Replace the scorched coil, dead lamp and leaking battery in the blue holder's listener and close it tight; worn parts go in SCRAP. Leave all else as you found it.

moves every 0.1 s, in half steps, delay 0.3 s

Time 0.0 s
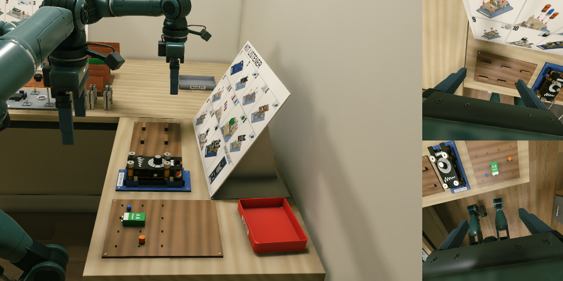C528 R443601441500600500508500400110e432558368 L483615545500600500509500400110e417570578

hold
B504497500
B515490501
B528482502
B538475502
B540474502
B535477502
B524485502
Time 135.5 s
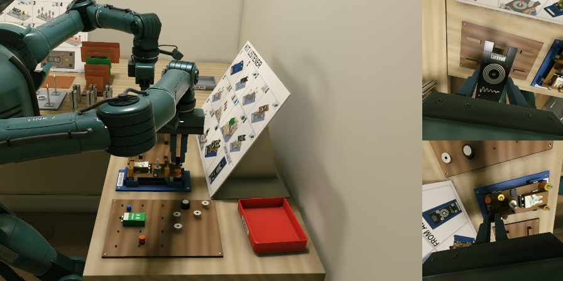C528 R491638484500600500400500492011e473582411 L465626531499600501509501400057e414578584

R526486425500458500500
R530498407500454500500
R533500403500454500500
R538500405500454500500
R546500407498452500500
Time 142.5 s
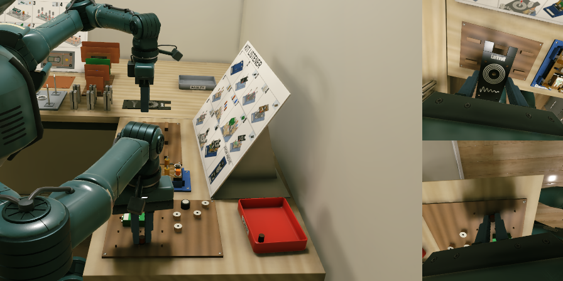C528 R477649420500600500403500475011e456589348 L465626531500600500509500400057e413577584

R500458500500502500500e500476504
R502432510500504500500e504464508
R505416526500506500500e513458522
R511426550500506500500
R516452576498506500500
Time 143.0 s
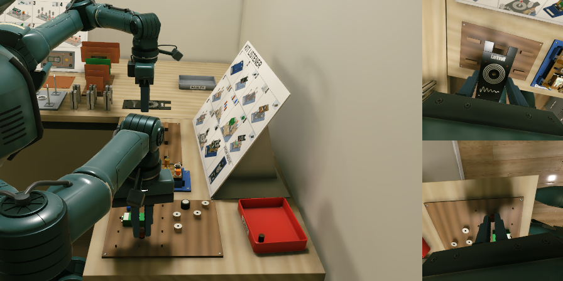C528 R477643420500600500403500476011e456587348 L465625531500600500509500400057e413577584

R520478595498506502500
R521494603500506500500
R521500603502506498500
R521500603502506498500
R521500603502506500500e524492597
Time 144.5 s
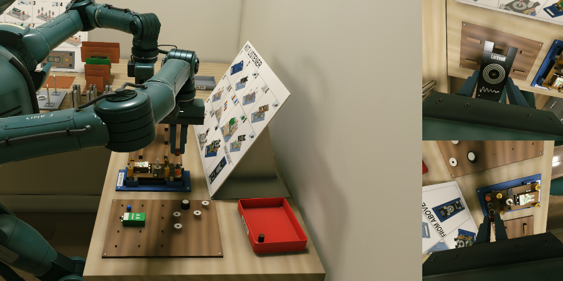C528 R491635484499600500400499491011e473580410 L465626531500600500509500400057e413577584

hold
R502500500
hold
hold
R500512500
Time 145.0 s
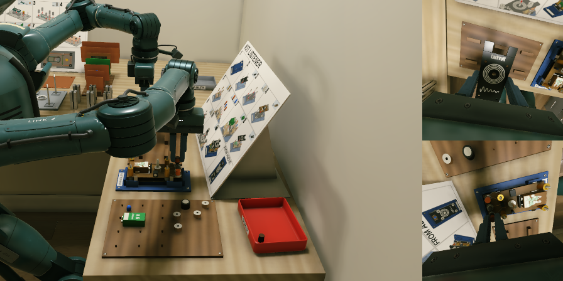C528 R490639483500600500400500492011e473582411 L465626531500600500509500400057e413577584

R502522500
R502518500
hold
hold
R500514498
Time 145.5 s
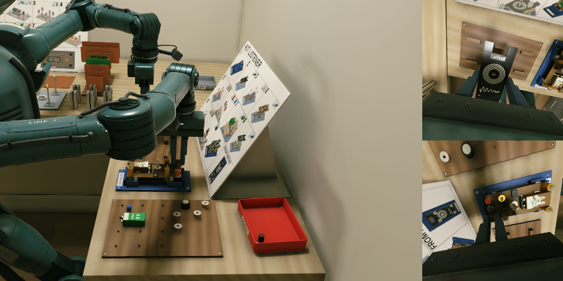C528 R491642484499600500400499492011e473584411 L465626531500600500509500400057e413577584

R500520498
R502516498
R502514498
R502504498
R502494498
R502492498
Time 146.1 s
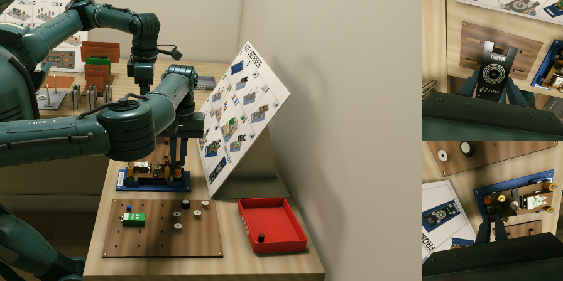C528 R491642484500600500400500492011e473584411 L465625531500600500509500400057e413577584

hold
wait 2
R500500500
hold
L500500500
hold
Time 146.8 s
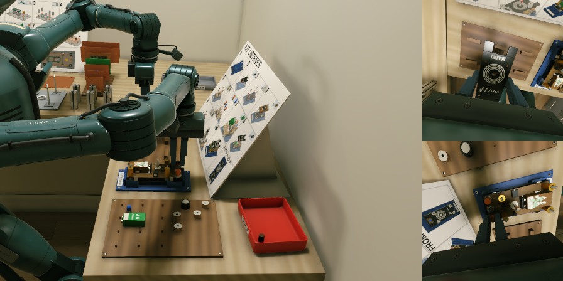C528 R491642484499600500400499492011e473584411 L465626531500600500509500400057e413577584

R500500500500500500510
R500500500500500500505
hold
hold
R500498500
R500484496
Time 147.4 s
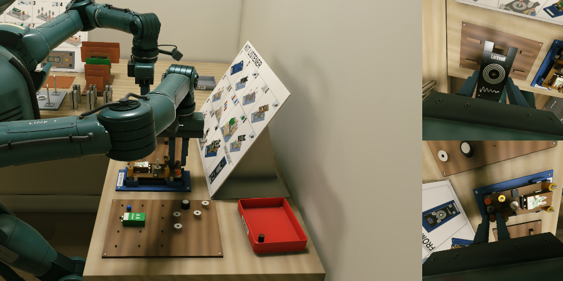C528 R491642484500600500400500492016e473584411 L465626531500600500509500400057e413577584

R500466490
R503472480
R503494472
R503506478
R500504490
hold
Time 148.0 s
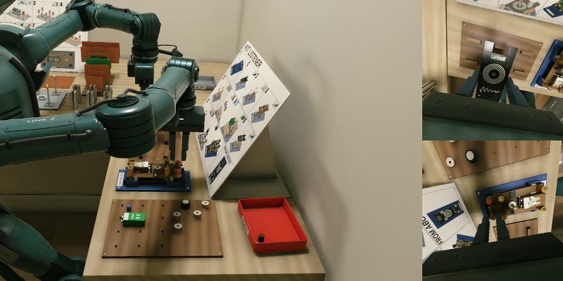C528 R491638482500600500400500492016e473582409 L465625531500600500509500400057e413577584

hold
R500510500
R498520500
R498522500
R500516500
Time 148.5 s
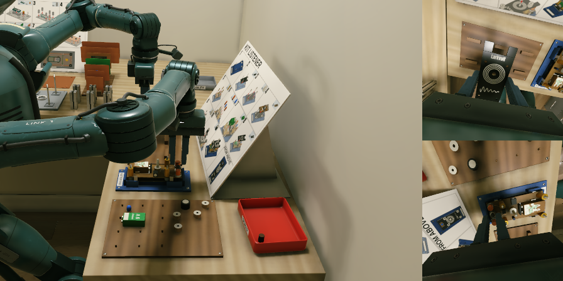C528 R491638479500600500400500492016e474582406 L465626531500600500509500400057e413577584

R500510500
R500504500
hold
R500498500500500500485
hold
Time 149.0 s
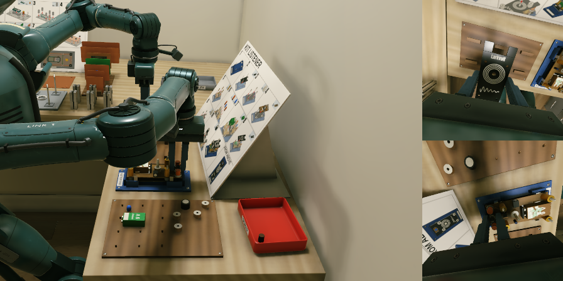C528 R491643479500600500400500492016e474584406 L465626531500600500509500400057e413577584

hold
hold
hold
R500496500
R500492500
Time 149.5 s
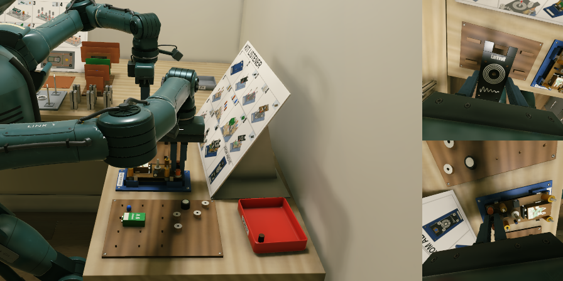C528 R491643479500600500400500492008e474584406 L465626531500600500509500400057e413577584

R500490500
hold
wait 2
R500480500
R500458498500498500500
R502446492500486500500
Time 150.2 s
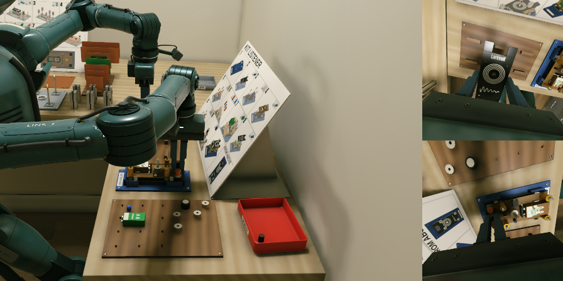C528 R491641479500600500400500492008e474583406 L465626531500600500509500400057e413577584

R507450480500474500500
R517468452500464500500
R528486427500458500500
R536496411500454500500
R538500407500454500500
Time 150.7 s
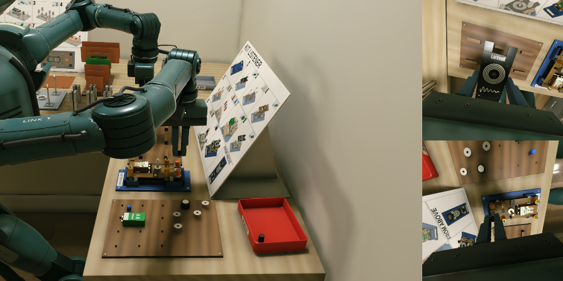C528 R492631476500600500402500479008e473579404 L465626531500600500509500400057e413577584

R546502409500452500500
R554502415500450500500
R566500424498450500500
R576500432498450500500
R584500442500450500500
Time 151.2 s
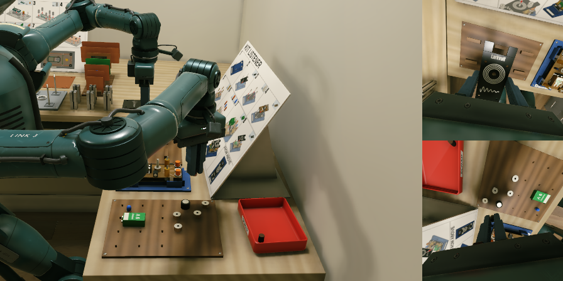C528 R503630452500600500420500440008e473580385 L465625531500600500509500400057e413577584

R587500448500452498500
R591500454500452498500
R591502458500452498500
R585514462500450498500
R571530468498450498500
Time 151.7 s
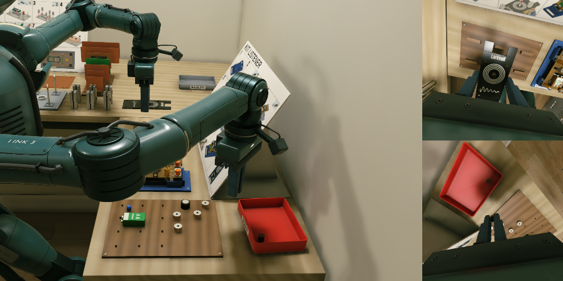C528 R524630436499600500454500411008e472582381 L465625531500600501509500400057e413577584

R545544479498456498500
R520548493500468498500
R508532498500482498500
R502512500
hold
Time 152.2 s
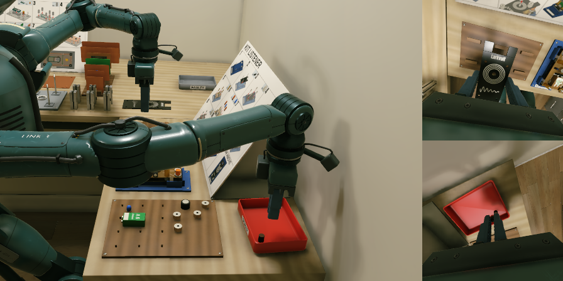C528 R541637427499600500494500400008e474585394 L465626531500600500509500400057e413577584

hold
R500516502
R500532502
R500540502
R500538500
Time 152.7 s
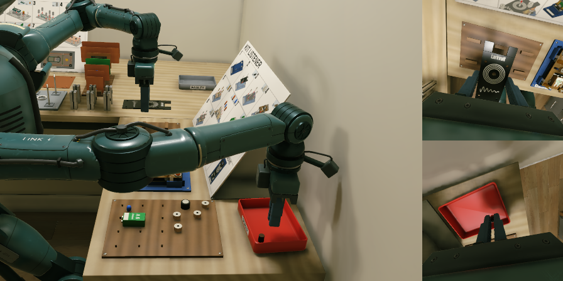C528 R542639427500600500499500400008e474588395 L465626531500600500509500400057e413577584

R500530500
R500520500
R500510500
hold
hold
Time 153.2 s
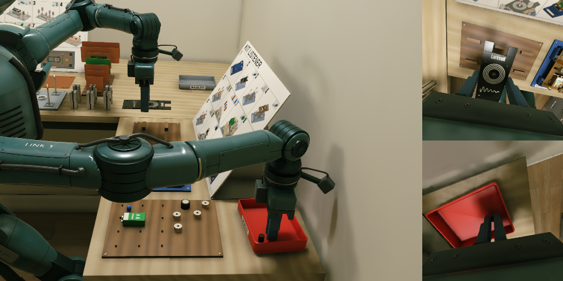C528 R542649427500600500499500400008e474592394 L465626531500600500509500400057e413577584

R500502500500500500512
hold
hold
hold
R500486500500502500500
R500462500500508500500
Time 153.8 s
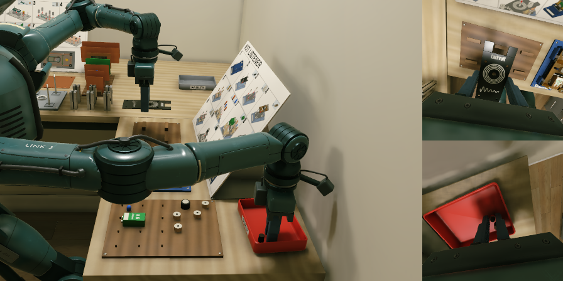C528 R541650427499600500499500400019e474593394 L465626531500600500509500400057e413577584

R490446504500518500500
R470446507500530500500
R446460513500538500504
R422480516500542500500
R403496520500544500500
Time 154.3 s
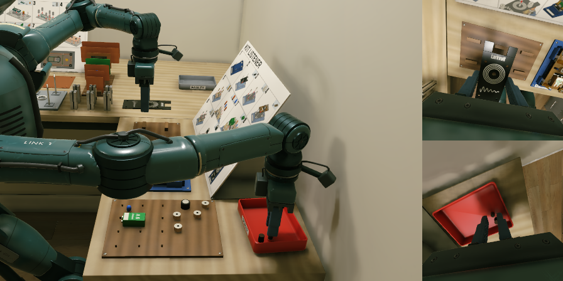C528 R541643428500600500493500400020e474589393 L465626531500600500509500400057e413577584

R393502523500544502500e482492436
R391502525500546502500
R391500525500546502500
R391500523500546502500
R393500523502546502500
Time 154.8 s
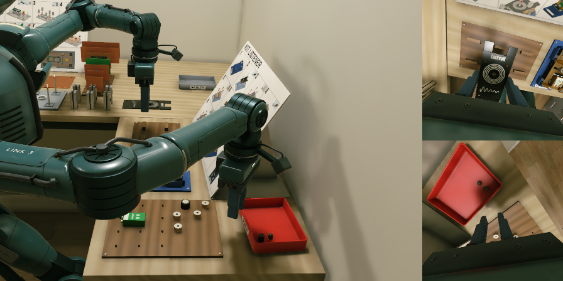C528 R523638432501600500460500408024e471586376 L465626531500600500509500400057e413578584

R391502523502548502500
R391502525500548502500
R393500525500546502500
R397500525500544502500e502484506
R415510520500540502500e504490510
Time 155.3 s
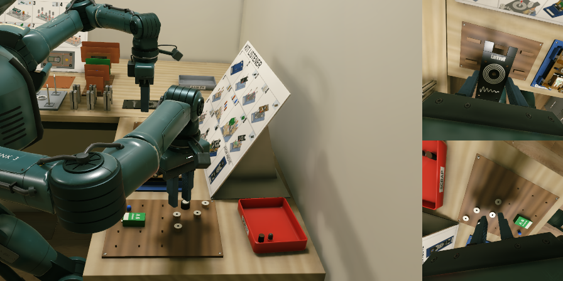C528 R494638438501600500426500433024e468585367 L465626531500600500509500400057e413578584

R446528513500534502500
R472532507500524502500
R490518504500512502500
hold
R500500500
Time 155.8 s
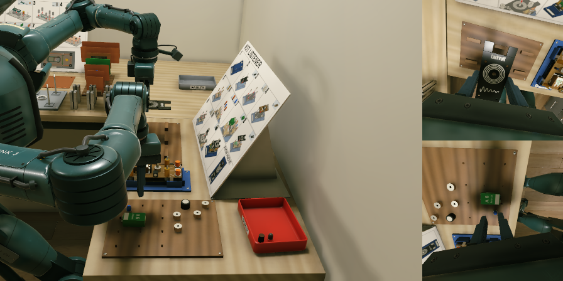C528 R468640444500600500405500470024e468583369 L465626531500600500509500400057e413578584

hold
R500504500
R502514502
R502524502
R502530502
R500526500
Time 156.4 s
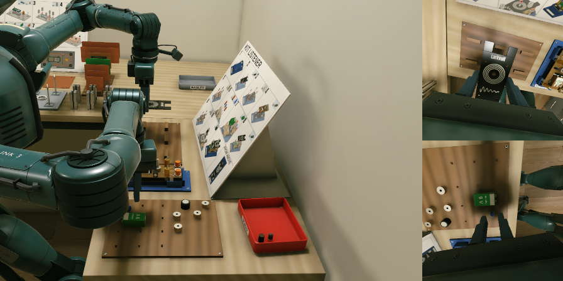C528 R467643444500600500403499475024e469584369 L465625531500600500509500400057e413578584

hold
hold
R500500500
hold
R500500500500500500476
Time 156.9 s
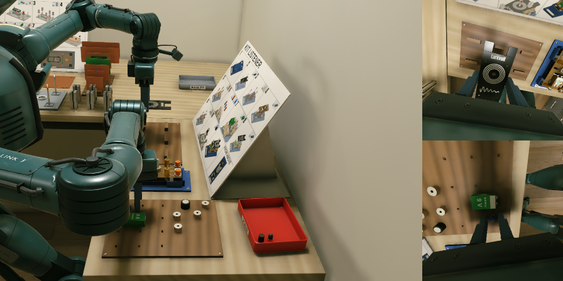C528 R467649444499600500403499475024e469588370 L465626531500600500509500400057e413578584

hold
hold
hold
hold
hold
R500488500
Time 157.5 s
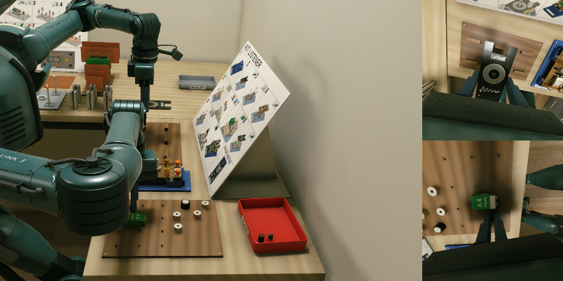C528 R467649444500600500403499475009e469588370 L465626531500600500509500400057e413578584

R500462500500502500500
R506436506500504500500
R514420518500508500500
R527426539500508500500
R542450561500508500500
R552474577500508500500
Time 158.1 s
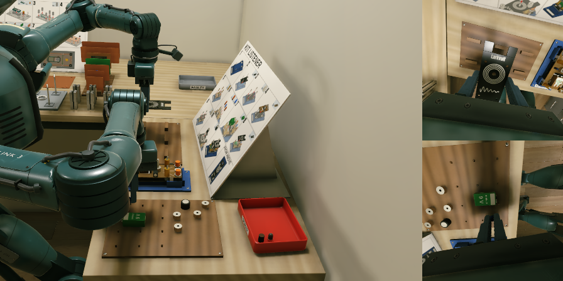C528 R467641445500600500403500476008e469584370 L465625531500600500509500400057e413578584

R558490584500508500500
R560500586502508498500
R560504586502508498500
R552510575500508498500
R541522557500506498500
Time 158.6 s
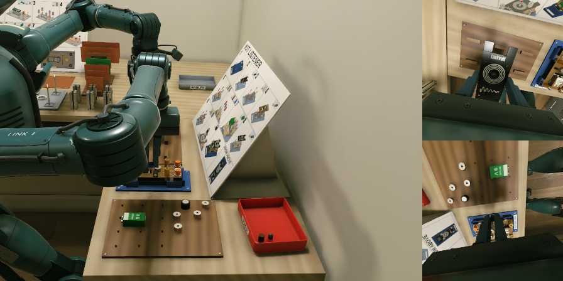C528 R477629459499600499401499483009e472578387 L465626531500600501509501400057e413578584

R525538535502506498500
R514550516
R504546504500504500500
R500526500
hold
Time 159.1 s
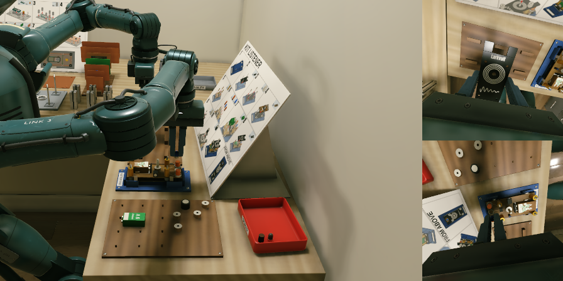C528 R490632477499600500401499490008e473581405 L465626531500600500509500400057e413578584

hold
R500514500
R500524502498500500500
R500520502
hold
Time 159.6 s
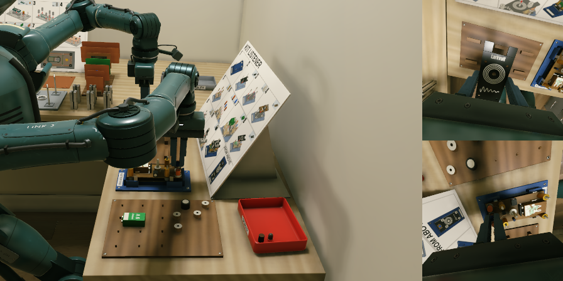C528 R491640479499600500400499492008e474584406 L465625531500600500509500400057e413578584

hold
R500498500502500500500
R500488500
R500486500502500500500
hold
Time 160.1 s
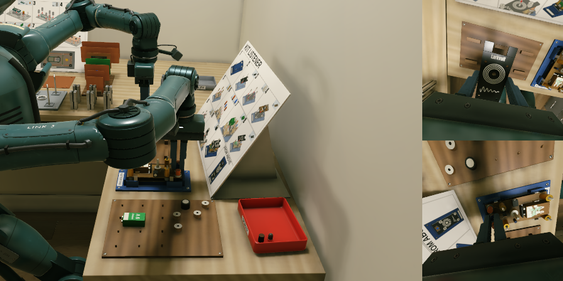C528 R491642479500600499400500492008e474585406 L465625531500600500509500400057e413578584

hold
hold
R500510500
R500518500500500498500
R500516500
hold
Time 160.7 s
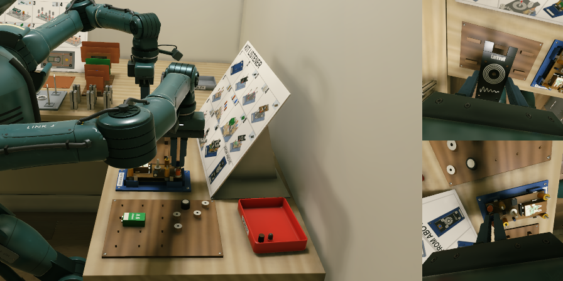C528 R491640479500600500400500492008e474584406 L465625531500600500509500400057e413578584

hold
R500510498e500498500
R500516498
R500516498
R500514498
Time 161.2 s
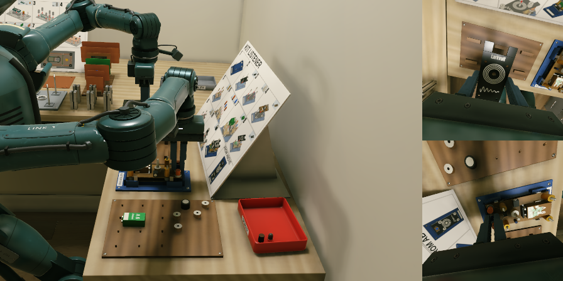C528 R491642479501600500400501492008e474585406 L465626531500600500509500400057e413578584

R500502498
R498492498
R498490498
hold
hold
